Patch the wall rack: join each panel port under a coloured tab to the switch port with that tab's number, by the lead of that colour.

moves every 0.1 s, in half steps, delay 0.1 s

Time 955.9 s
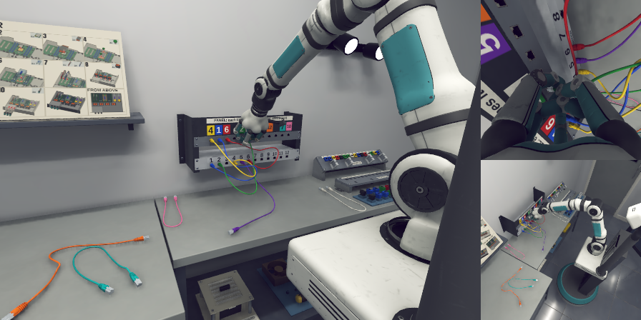C516 R509551492477579556421519441010t500498639i486504615m506515640r488517642l521507590e566456375

R508500502
hold
R506498501500502500500
R503498501500504500500
R501498502500506500500
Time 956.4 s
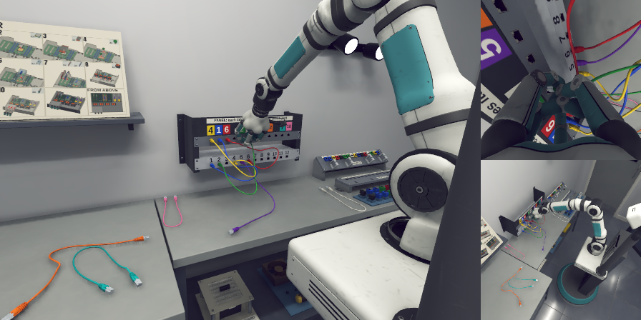C516 R510551492478580556421519442010t500497639i486504615m506514640r488517642l521507590e566456375

R500498500500506500500
R498498501500506500500
R498498501500508500500
R498498501501508502500
R498498501501508502500
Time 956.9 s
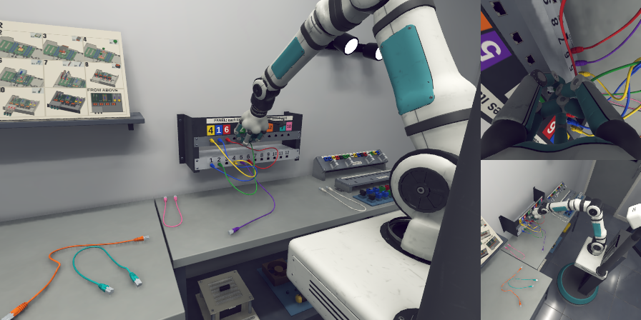C516 R510551492481580557418519446010t500497639i486504615m506514640r488517642l521507590e565456376

R497498502500508500500
R496498501500510500500
R496498501500510500500
R497498502500508500500
R497498502501508502500
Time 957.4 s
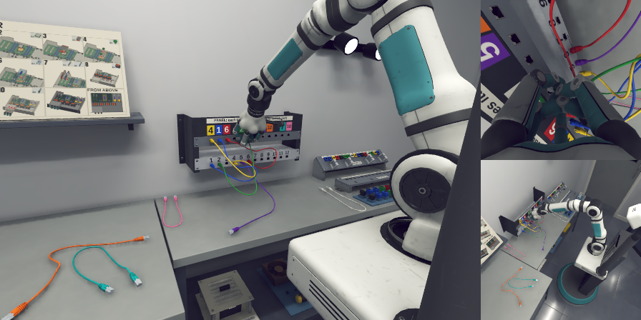C516 R509551491486580559414519453010t500498638i486504615m506515640r488517642l521507590e564457376

R496496501501508502500
R497496502
hold
hold
hold
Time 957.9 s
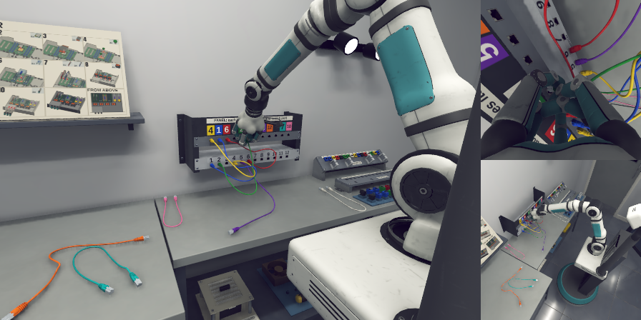C516 R509551491489580559412519457010t500497638i486504615m506514640r488517642l521507590e563457376

hold
R499498503
R500498500
hold
R501498497
hold
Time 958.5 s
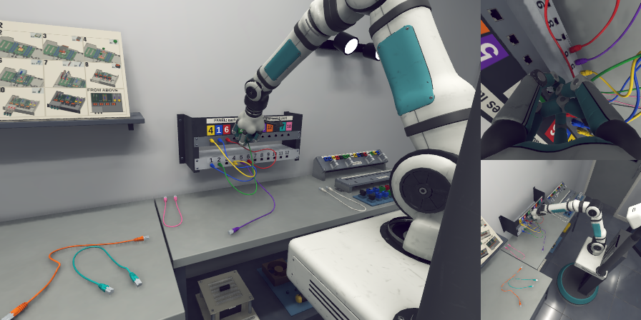C516 R509551491489580559412519457010t500497639i486504615m506515640r488517642l521507590e563457375

R499498498
R499496498
hold
R500496500
hold
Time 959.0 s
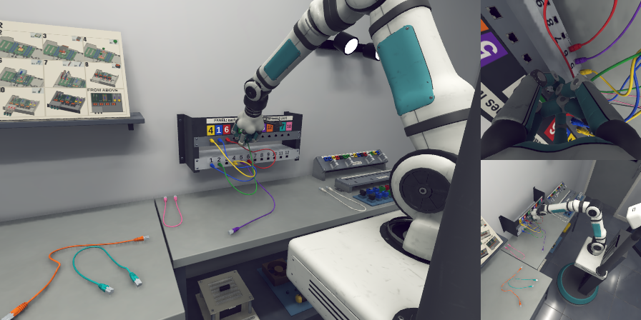C516 R508551491489580559412519457010t500497639i486504615m506514640r487517642l521507590e563457375

R498498501
hold
R499496503
hold
hold
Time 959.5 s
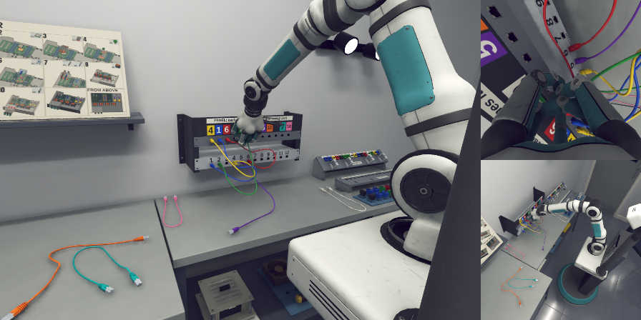C516 R508551491489580559412519457010t500497639i486504615m506514640r487517642l521507590e563457375

R499498503
hold
hold
hold
hold
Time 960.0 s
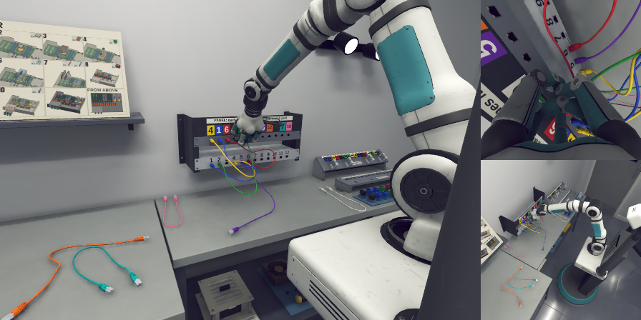C516 R508551491489580559412519457010t500498638i486504615m506515640r487517642l521507590e563457375

R501496502
R502496499
hold
R500498500
hold
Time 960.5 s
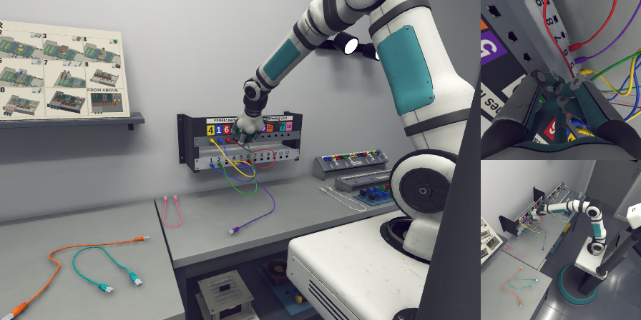C516 R508551491489580559412519457010t500497639i486504615m506514640r488517642l521507590e563457375

hold
R498498501
hold
hold
R498496504
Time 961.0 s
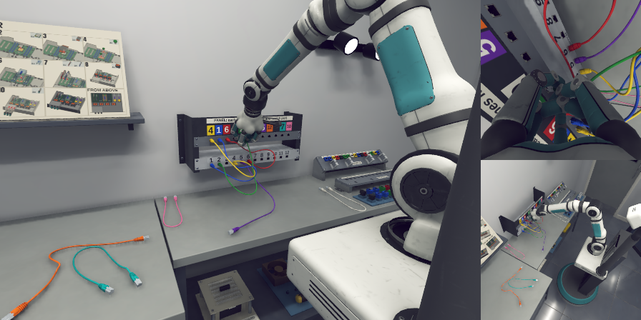C516 R508551491489580559412519457010t500497639i486504615m506514640r487517642l521507590e563457375

hold
hold
hold
hold
hold
hold
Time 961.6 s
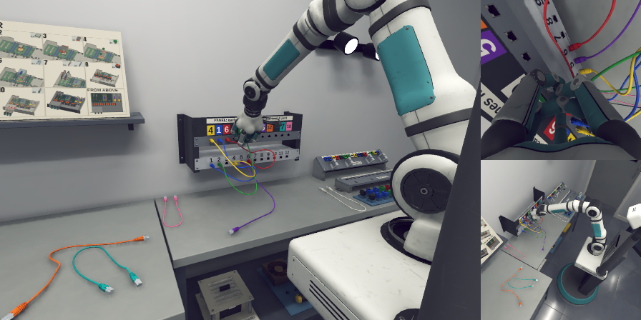C516 R508551491489580559412519457010t500498638i486504615m506514640r487517642l521507590e563457375

R501498502
R502498499500500500500
R504498495
R506496494
R506496491
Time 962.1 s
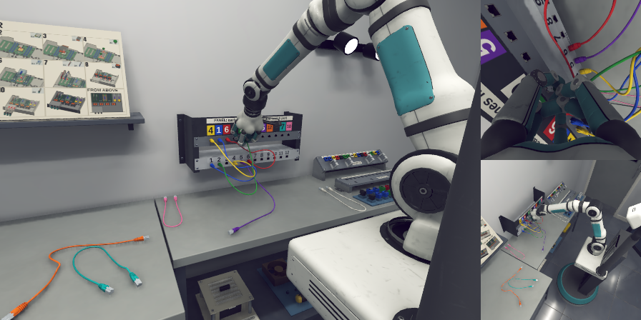C516 R508551490489580559412519457010t500497639i486504615m506514640r487517642l521507590e563457375

R506498491
R506500491
R507498493502498499500
R507494496504490492500
R506492498509482484500
